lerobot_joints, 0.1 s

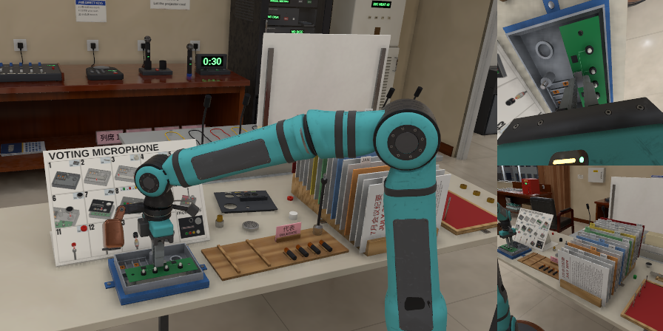R joints -71 6 107 0 66 -39, 271 597 62, 0 0 -100, -94 -33 0, 13. Base. Camera -783 507 737, 92 -10 -37, -9 -99 7
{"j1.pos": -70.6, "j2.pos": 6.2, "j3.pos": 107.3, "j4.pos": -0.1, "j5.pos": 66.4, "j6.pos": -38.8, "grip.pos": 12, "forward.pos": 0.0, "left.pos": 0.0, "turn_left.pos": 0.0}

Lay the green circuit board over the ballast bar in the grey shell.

{"j1.pos": -70.5, "j2.pos": 6.3, "j3.pos": 107.5, "j4.pos": -0.1, "j5.pos": 66.2, "j6.pos": -38.9, "grip.pos": 6, "forward.pos": 0.0, "left.pos": 0.0, "turn_left.pos": 0.0}
